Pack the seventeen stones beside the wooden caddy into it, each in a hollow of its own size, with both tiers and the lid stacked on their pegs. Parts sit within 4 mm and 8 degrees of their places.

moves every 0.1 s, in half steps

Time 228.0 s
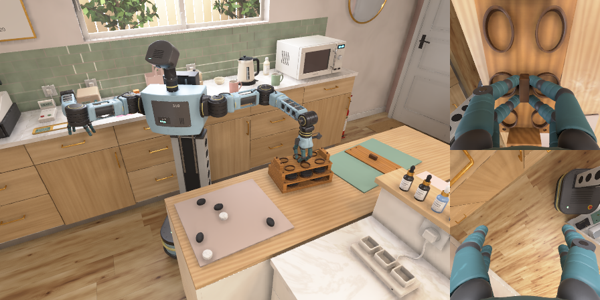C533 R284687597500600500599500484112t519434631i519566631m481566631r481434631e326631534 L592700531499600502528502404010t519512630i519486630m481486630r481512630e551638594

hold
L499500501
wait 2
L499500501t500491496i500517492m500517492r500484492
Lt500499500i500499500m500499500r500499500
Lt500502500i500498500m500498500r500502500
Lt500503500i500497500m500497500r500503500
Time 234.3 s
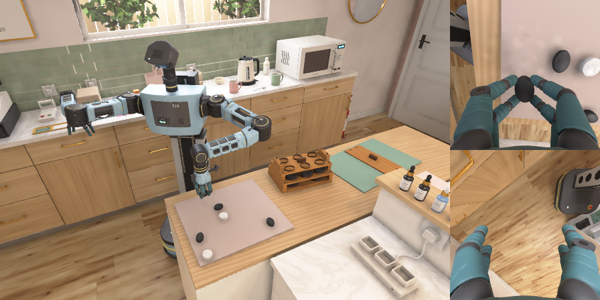C533 R283687597500600500599500484112t519434631i519566631m481566631r481434631e326631534 L471714489500600499551500414017t519515631i519482631m481485630r481515630e538649520

L625450544500510500500t499486494i500523490m500520491r500481492
L642452550500510500500t500485494i500524489r500480491
L647452553501510499500m500520491
L649452554501510499500
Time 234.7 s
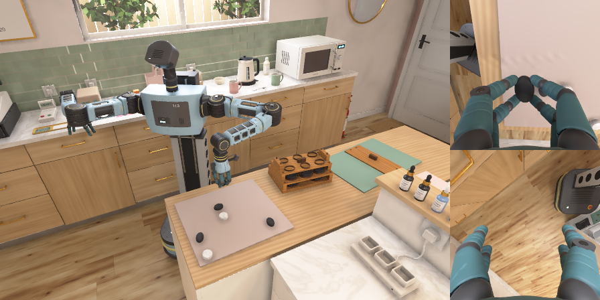C533 R284687598500600500599500484112t519434631i519566631m481566631r481434631e326631534 L494705497499600499546499411017t519515631i519482631m481485630r481515630e553642542

L648452555501510499500e537470665
L648452558501512499500e518480670
L646452563501512499500
L643454568501510499500
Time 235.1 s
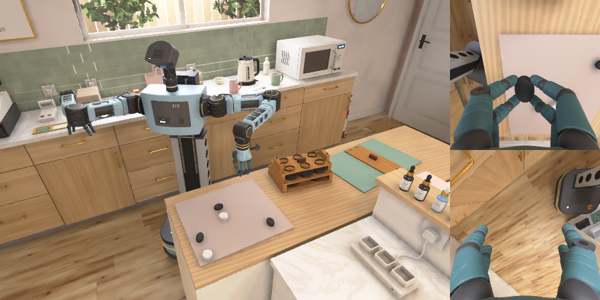C533 R284687598500600500599500484112t519434631i519566631m481566631r481434631e326631534 L519697507499600499540499408017t519515631i519482631m481485630r481515630e556637571

L643454571503510497500
L642452572503510497500e464494622
L642454572501512499500e460500606
L641460574501512499500e460502589
